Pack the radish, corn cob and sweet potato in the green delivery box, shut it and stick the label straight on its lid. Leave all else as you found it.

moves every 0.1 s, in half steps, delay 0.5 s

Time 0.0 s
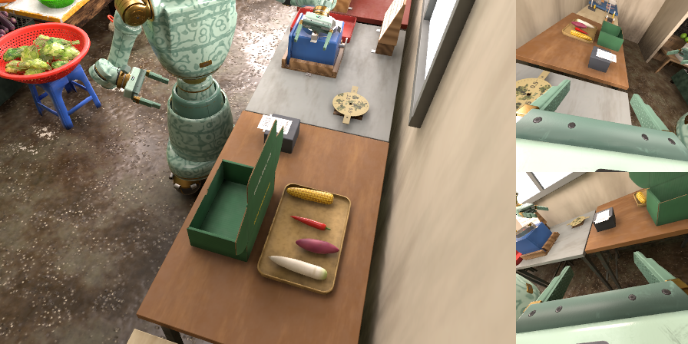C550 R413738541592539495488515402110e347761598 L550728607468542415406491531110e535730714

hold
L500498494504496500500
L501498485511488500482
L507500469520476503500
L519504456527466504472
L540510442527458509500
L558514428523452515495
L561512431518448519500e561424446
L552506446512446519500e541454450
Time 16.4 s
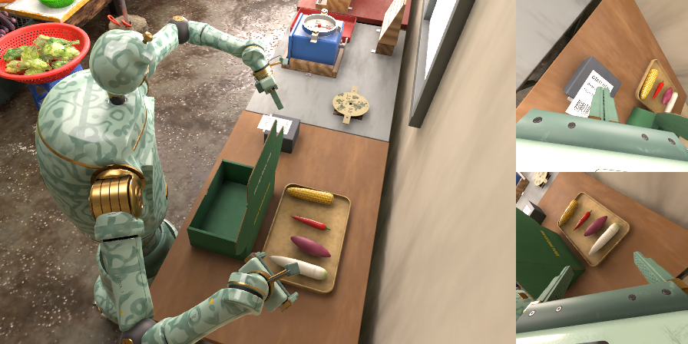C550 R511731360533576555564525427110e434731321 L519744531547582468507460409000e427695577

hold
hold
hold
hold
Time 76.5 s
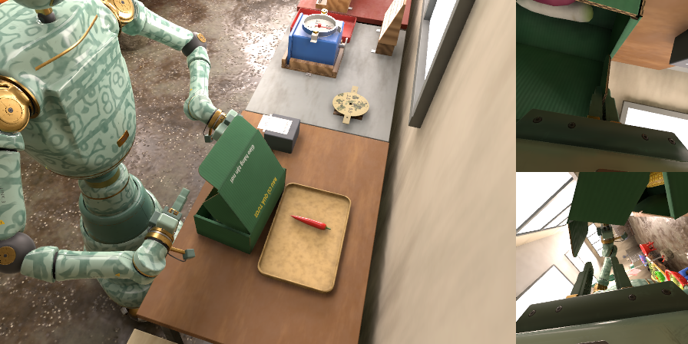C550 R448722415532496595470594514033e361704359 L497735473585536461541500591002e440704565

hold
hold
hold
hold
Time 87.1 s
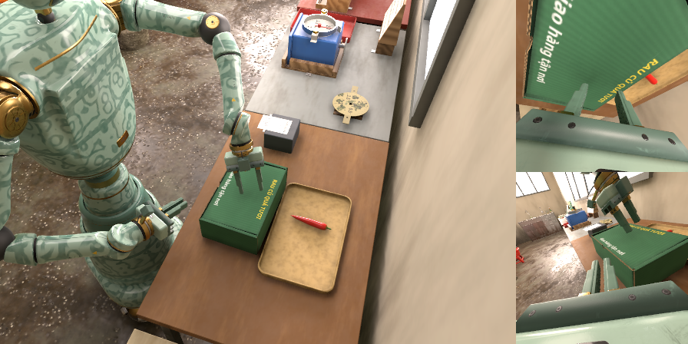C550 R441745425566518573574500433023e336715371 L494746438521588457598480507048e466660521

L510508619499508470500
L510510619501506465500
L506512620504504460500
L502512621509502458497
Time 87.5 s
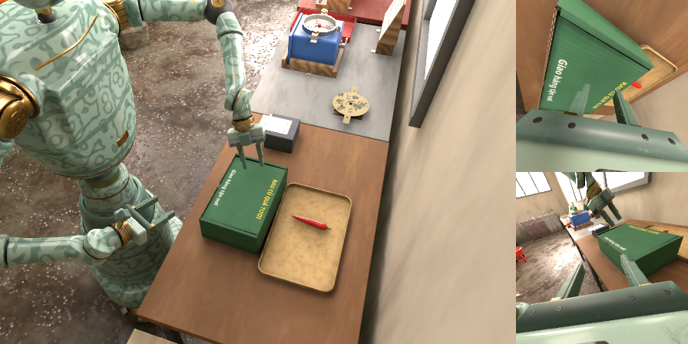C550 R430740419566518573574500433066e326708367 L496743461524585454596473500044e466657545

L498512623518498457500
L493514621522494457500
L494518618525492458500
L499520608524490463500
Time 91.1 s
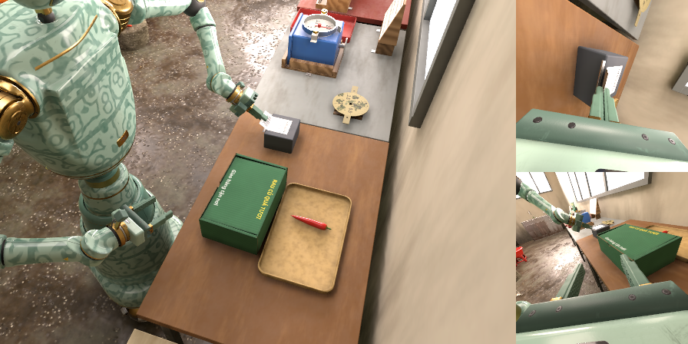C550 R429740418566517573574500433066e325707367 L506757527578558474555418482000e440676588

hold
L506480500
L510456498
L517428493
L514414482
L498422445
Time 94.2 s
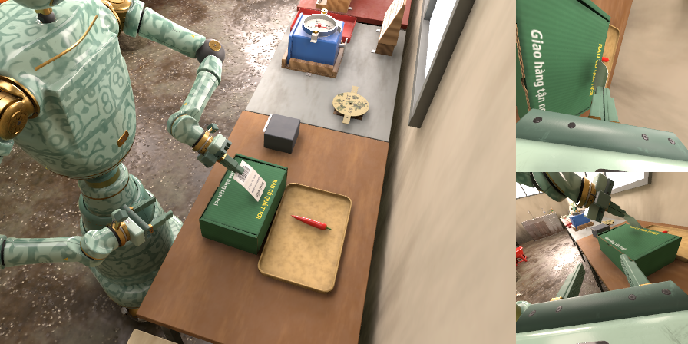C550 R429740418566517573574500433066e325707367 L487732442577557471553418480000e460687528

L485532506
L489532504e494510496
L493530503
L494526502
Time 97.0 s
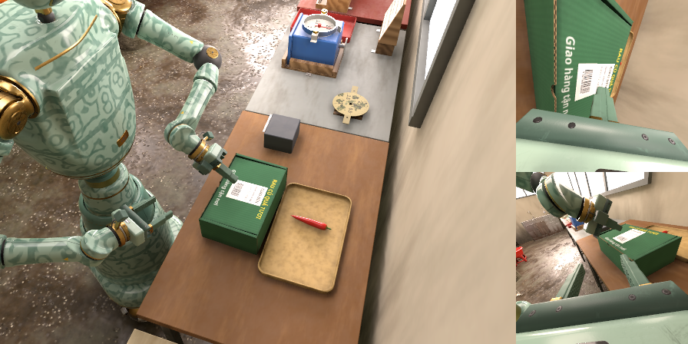C550 R429740418566517573574500433066e325707367 L484744443573562473558422478000e457692527

L506532498e492512490
L498524501e494510496
L498510501
L498496501
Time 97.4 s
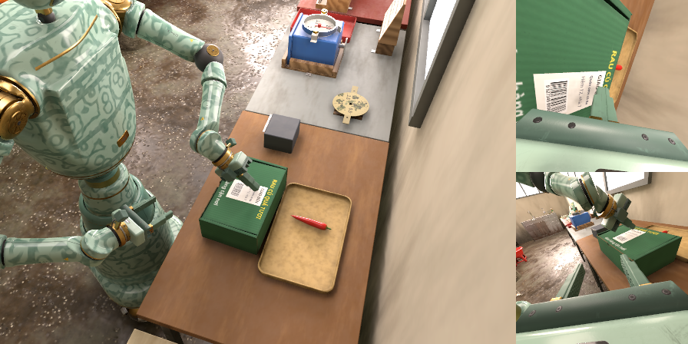C550 R429740418566517573574500433066e325707367 L499749439569568475563426476000e459688522

L493482503
L465480514
L438492524
L452516519
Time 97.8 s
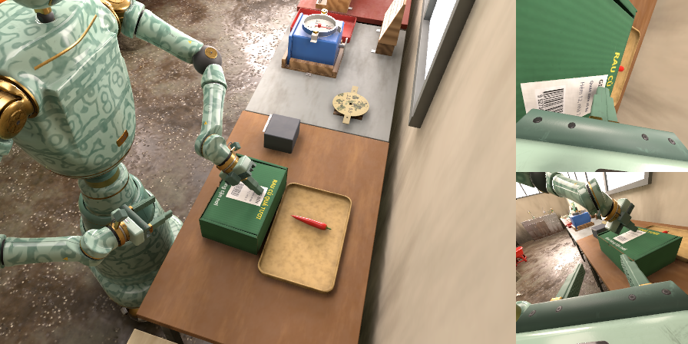C550 R429740418566517573574500433066e325707367 L501752439569567474563426476000e458688520

L481530507
L496522501
L498508501
L498494501e506492498
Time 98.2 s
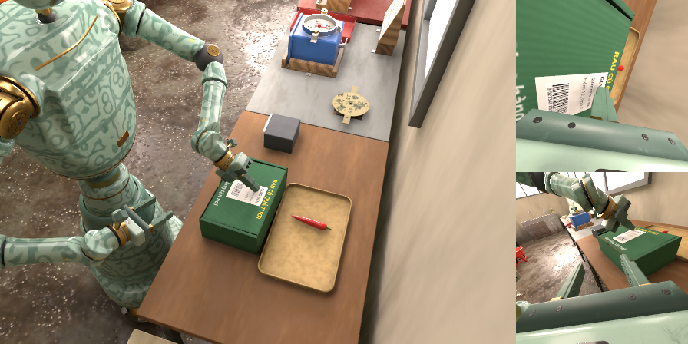C550 R429740418566517573574500433066e325707367 L496749441568568474564427475000e459688522

L493480503e508486503
L465480514e502498516
L440492523e495514521
L452516519e490520513
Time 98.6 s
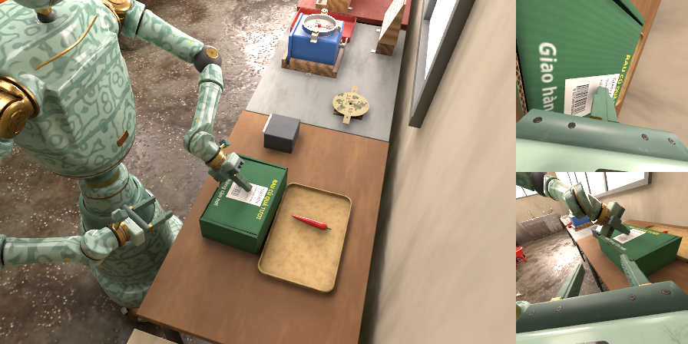C550 R429740418566517573574500433066e325707367 L493752442569568474563426476000e457691525

L481530507e489518500
L498522501e494510496
L498506501
R500500500 L498492501
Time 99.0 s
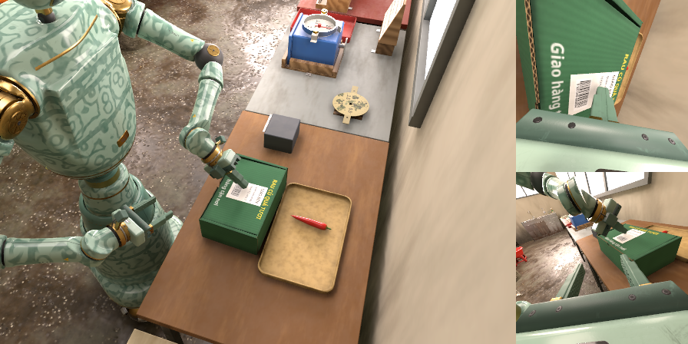C550 R429740418566517573574500433066e325707367 L488750444568568474564427476000e458690526

L496476501501500502514
L487460505
L474454510500500500535
L461444515
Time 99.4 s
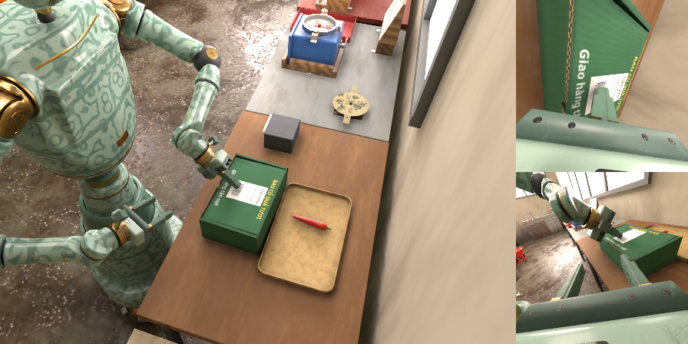C550 R429740418566517573574500433066e325707367 L484753446569568474563426476000e457693527

L453430516500500500525e507488512
L450426520e507488508
L451428517500500500511e504492505
L460444513e500496500
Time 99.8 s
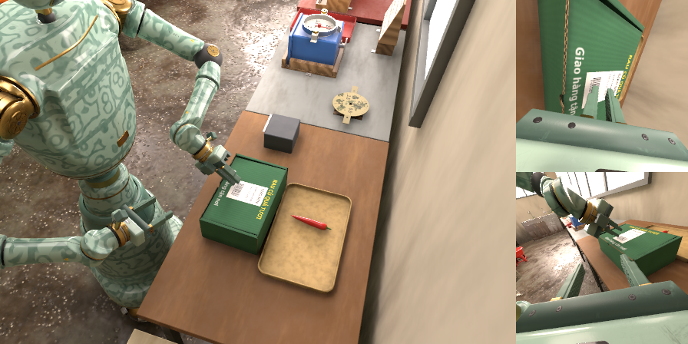C550 R429740418566517573574500433066e325707367 L482747446568568474564427476028e457692529

L472460511
L485480506
hold
hold
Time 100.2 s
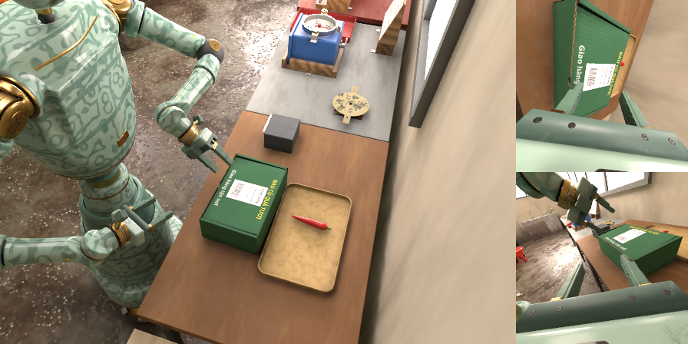C550 R429740418566517573574500433066e325707367 L471733450568568474564427476077e459690532

hold
hold
hold
hold
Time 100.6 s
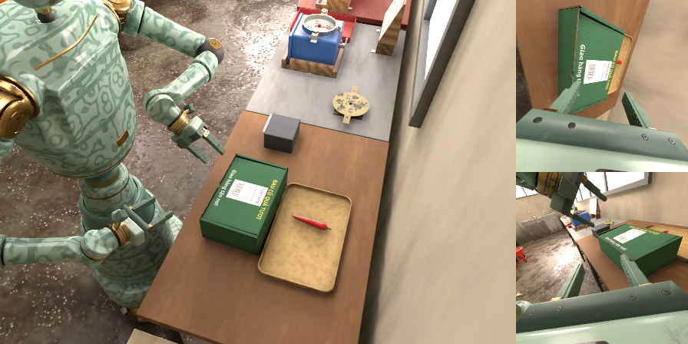C550 R429740418566517573574500433066e325707367 L466726452568568474564427476077e459689532

hold
hold
hold
hold
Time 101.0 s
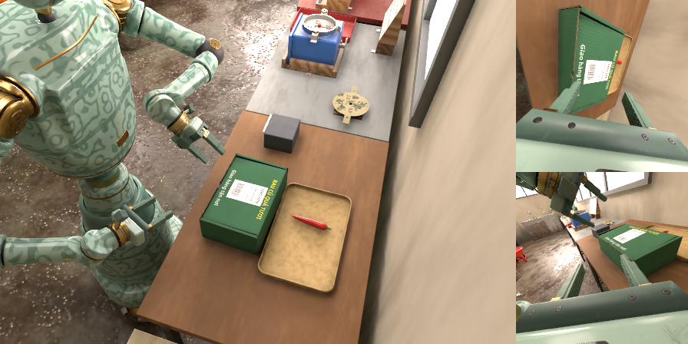C550 R429740418566517573574500433066e325707367 L466726452568568474564427476077e459689532

hold
hold
hold
hold
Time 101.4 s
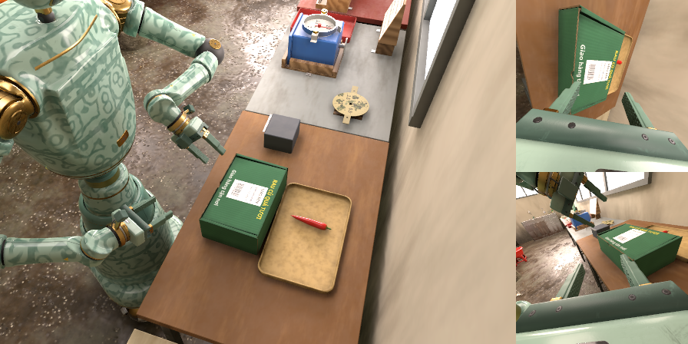C550 R429740418566517573574500433066e325707367 L466726452568568474564427476077e459689532

done
